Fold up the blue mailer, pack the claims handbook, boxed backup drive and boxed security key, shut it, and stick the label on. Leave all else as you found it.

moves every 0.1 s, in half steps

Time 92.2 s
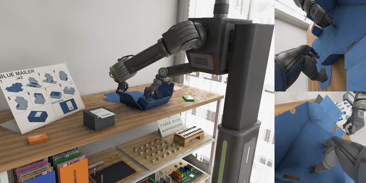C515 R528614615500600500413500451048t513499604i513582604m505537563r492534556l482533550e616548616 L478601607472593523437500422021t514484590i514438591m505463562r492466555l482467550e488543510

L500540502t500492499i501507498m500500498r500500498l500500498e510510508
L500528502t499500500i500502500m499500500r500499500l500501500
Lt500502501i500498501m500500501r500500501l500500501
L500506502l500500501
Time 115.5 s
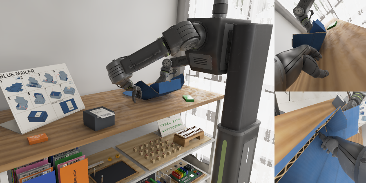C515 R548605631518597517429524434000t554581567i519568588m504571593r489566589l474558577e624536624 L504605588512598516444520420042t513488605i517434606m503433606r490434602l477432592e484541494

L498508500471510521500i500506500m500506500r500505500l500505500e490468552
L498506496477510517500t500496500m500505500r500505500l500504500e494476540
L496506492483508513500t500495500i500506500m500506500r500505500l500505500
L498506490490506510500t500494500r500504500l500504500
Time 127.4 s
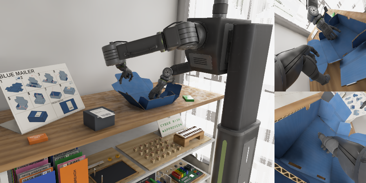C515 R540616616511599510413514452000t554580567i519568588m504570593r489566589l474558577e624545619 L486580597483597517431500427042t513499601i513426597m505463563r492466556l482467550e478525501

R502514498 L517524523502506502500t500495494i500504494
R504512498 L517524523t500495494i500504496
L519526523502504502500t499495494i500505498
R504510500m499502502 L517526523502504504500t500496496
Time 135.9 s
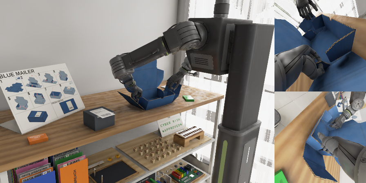C515 R567594619501592538409516462000t554580567i519568588m504571593r489566589l474558577e658531622 L504608592494600506428500431000t512469591i516458592m506462550r491464545l481465543e485539506

R481530513498496496500
R481522513490494490500
R477518519483490481500
R471516523475488477500
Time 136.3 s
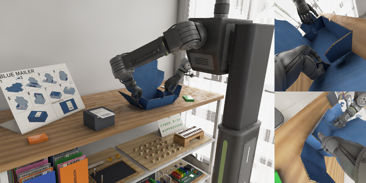C515 R564598622504594534412519457000t554580567i519567587m504571593r489566589l474558577e652532623 L504608592494600506428500431000t512469591i516459592m506461551r491464545l481465543e485539506

R471516523473488475500i501501501
R473516521473492475500
R477518519475494477500e436502508
R483518513483496485500
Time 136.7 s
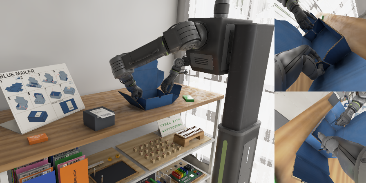C515 R560601625516597518417524449000t554580567i519567588m504571593r489566589l474558577e641533626 L504608592494600506428500431000t512470591i516459592m506461551r491464545l481465543e485539506

R490518506490498492500
R494518502i501502502
R498520502498500496500
hold
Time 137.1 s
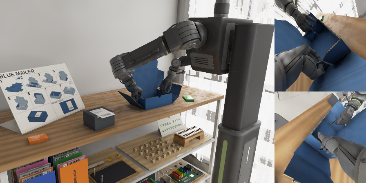C515 R559602626519597513419523447000t554580567i520565587m504571593r489565588l474558577e637533626 L504608592494600506428500431000t512469591i516459592m506461551r491464545l481465543e485539506

hold
Ri500505503r499501501
hold
Ri500506503
Ri501506504m500501501r499502502
Lt503488493i502510492m500500501r500500501
Ri501507504 L494514498t501497498i501503498
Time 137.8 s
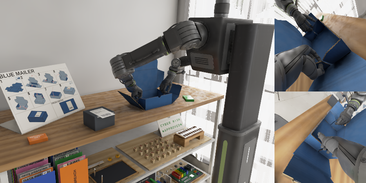C515 R559603626518598512419522446000t554580567i519566587m504570593r489565588l474558577e638533626 L504608592494600506428500431000t512470591i516459592m506461551r491464545l481465543e485539506

Rr498502502 L494512498t500501500i500499500
Ri501507504 L494510498t500502500
Ri501508504 L494508498t501500500
L494506498t501500500i499499501
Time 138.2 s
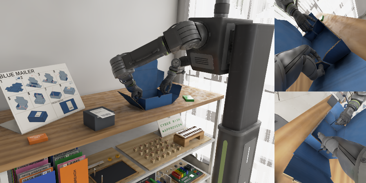C515 R559602626518598512419522446000t554580567i519566588m504571593r489565589l474558577e638533626 L504608592495600505428500431000t512472591i516458592m506461551r491464545l481465543e485539506

Rr498503502 L494504498t501503500i499495501m500501501r500501501l500500501
Ri501508504 L494502498t501509500i498488500m500503504r500502504l500500502
Ri501509504 L494494498t501503499i499494499m500503505r500502504l501502504
L496476498t501505499i499492499m499501509r500502508l500501503
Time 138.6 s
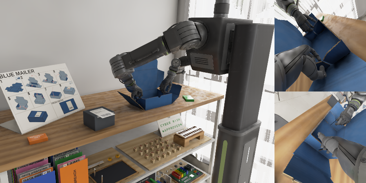C515 R559602626518598512419521446000t554580567i519566588m504571594r489565589l474558577e638533626 L504607591495600504428500430008t513477591i515449592m506464555r492466549l482466546e485539506

L498456500t501503500m499500508l501502503
Rm501501500 L504434504500502498500t500507500i499491500m499499508r500500503l501501502
Ri501509503 L510426510498504498500t500504500i499495500m500500503r500500502l501501502
Rr497503502 L517430527494510496500t500503500i499495500
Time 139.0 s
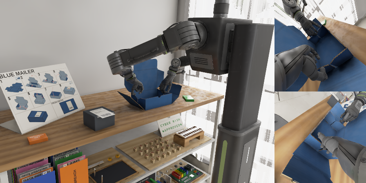C515 R558602626518598512419521446000t554580567i519567588m505571593r489565589l474558577e638533626 L504597592496600504427500431018t513482590i514441592m505463563r492466554l482467548e482535505

Rm500499500 L521444539492514494500t501500500r500500502l500500502e502474548
Rm499499500r497504502 L514462541494514494500t500499500
Rr498504502 L507480532t500499500
L499492526500506498500
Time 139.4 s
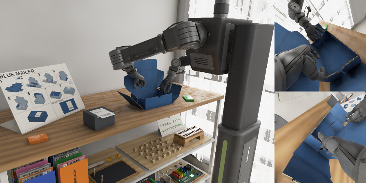C515 R559602626517598512419521446000t554580567i519569589m504571593r489565589l474558577e638533626 L507590598499600501423500437018t514482590i514439592m505464563r492466556l482467550e483532513

L495496522500504500500
Ri501507502r498505502
L496492498502496498500t500503500i500498500
Ri501506502 L497470468506484494500
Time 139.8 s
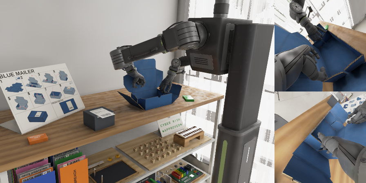C515 R559602626517598512419521446000t554580567i520569588m504571593r489565588l474558577e638533626 L507589600500600502423501437019t514483590i514438592m505464563r492466556l482467550e484532515

L492448440510472488500t500504500i500497500
R502520500 L477438419515464485500i500497500
L459442412515462483500t499503500i499496500
Ri500505502r499505503 L441452414517462483500t498503500i499496500
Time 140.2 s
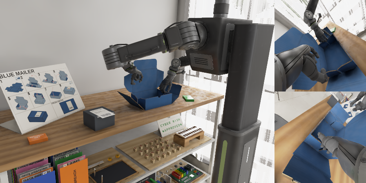C515 R559602626517598512419521446000t554580567i520568588m504571593r489565588l474558577e638533626 L502579587506599511438513423025t513486590i513435592m505464563r492466556l482467550e478528496

L439464424515466483500t499503500
L452478448508476488500
Ri501505503 L473490473504486492500
Rm500499499r499505503
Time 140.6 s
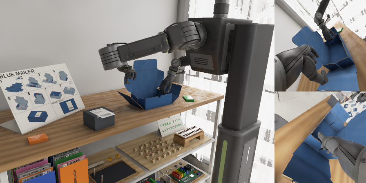C515 R558602625518598512419521446000t554580567i519568588m504571594r489566589l474558577e638533626 L495575578511598518450521416028t513489591i513432592m505464563r492466556l482467550e477526480

hold
Rr498505503
hold
Ri501505503m500501501
Rr497504502
Rr497503502
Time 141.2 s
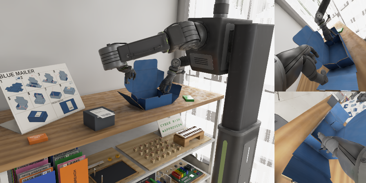C515 R558602625518598512419521446000t554580567i519567588m504571594r489567589l474558577e638533626 L495575578511598518451521416028t513489591i513432592m505464563r492466556l482467550e477526479

L500502504
L498502504
hold
Rr497502502
hold
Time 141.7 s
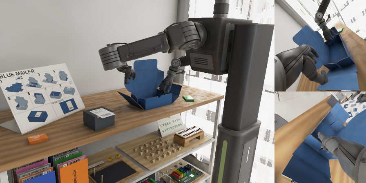C515 R558602625518598512419521446000t554580567i519567588m504571594r489566589l474558577e638533626 L495575578511598518451521416028t513489591i513432592m505464563r492466556l482467550e477526480

hold
hold
Rr497503502 Lt501501502i500498503m500500502
Lt502505508i501492509m500498514r500501508l500500502
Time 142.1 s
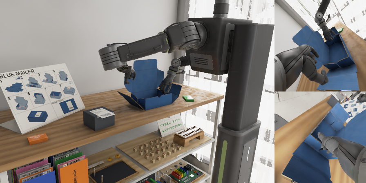C515 R558602625518598512419521446000t554580567i519567588m504571594r489565589l474558577e638533626 L495575578511598518451521416029t513489592i513431593m505464564r492466556l482467550e477526480

Ri501506503 Lt501512512i502485512m499482533r499494530l501502516
Lt500518510i503485509m498462539r497468545l498486536
Rr497504502 Lt499516506i504488504m499454529r498447537l495456537
Lm500462511r499455519l492447521
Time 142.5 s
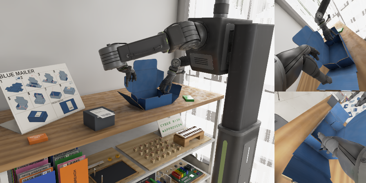C515 R558602625518598512419521446000t554580567i519567588m504571594r489565589l474558577e638533626 L495575578511598518451521416077t514508604i516412604m503425606r489430603l479443591e477526480

Rm500500499 Lt499503500i502497500r500471502l495462503
Lt499501500m500491499r500487498l499481494
Ll501492496
Ri502506503r498505503 Lt500499501i500502501m500501500r500498499l501496498
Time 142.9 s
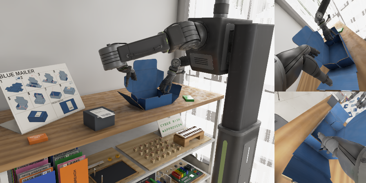C515 R558602625518598512419521446000t554580567i519567588m504571593r489565589l474558577e638533626 L495575578511598518451521416081t512510603i517411604m504411605r489411602l476413587e477526480

Rm500500501 L484500487502498500500t500499501i500501501m500501500e499488486
L461498462504496498500m499500500
L438502442506494498500t500498501i500501500m499500500r500502500l500501501
L429510431506494496500t500493502i500503501m500502500r500504500l500502501
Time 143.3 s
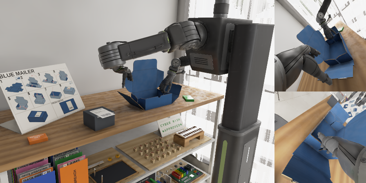C515 R558602626517598512419521446000t554580567i520568588m504571593r489565589l474558577e638533626 L488575572511597521453524415081t513508604i517415606m503412605r489413602l477414587e477524474

L427524429508494496500t500497501i500501500
L429538433508494496500t500497501m501501500r500504500l500503501
Ri501505502 L438556442508494496500t500493501i500502500m500502500l500502501
Ri501504502r497505502 L452572454506494496500t500499500i500500499m500504500l500499500
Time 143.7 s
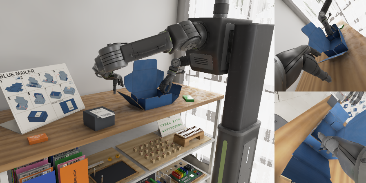C515 R558602625518598512419521446000t554580567i520569588m504571594r489565589l474558577e638533626 L476582561513596526456530415071t513501606i517420607m503414605r489417602l477417588e480524465

L471588471506494496500t500499499i500498499m500505500r500502500l500501501
Ri501503502 L490598488506492496500l500501500
L514584509510494496500l500503501e513546515
L535554529514496495500
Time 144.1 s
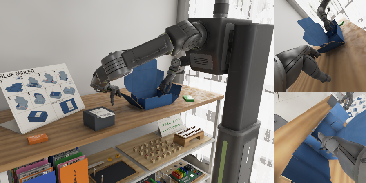C515 R558602625518598512419521446000t554580567i520569588m504571594r489566589l474558577e638533626 L475597559515594532460535415070t513502604i517421607m503419605r489418602l477420590e483532465

Ri501503502 L550524542518498493500i501495498
Ri501502502r498504503 L556510544518500493500t500495501m500501500
L550498540516500493500t499500500
L541488534512500494500t500501500i500497499
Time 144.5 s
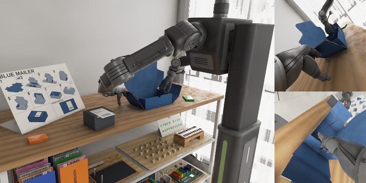C515 R558602625517598512419521446000t554580567i519568588m504571594r489566589l474558577e638533626 L484598566519589542463546419068t513500605i518420607m503419605r489418602l477421590e485538467

Rr498503503 L533482527510500496500
L529478525508500496500
Ri501502502r498503502 L523482519
Li500497498
